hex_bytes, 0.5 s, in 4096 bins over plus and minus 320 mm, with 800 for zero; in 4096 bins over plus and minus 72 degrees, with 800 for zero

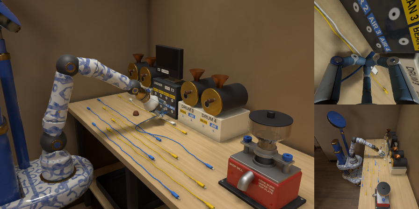R 26 556 1391, 58 71 40, 77 -31 -56, 1, tips 0 -10 133, 5 2 131, -8 6 134. Base. Camera 599, 0 34 94, 100 1 0

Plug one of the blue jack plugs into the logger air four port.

84282285280A7CD809FFF800800800800800800800800800800800800
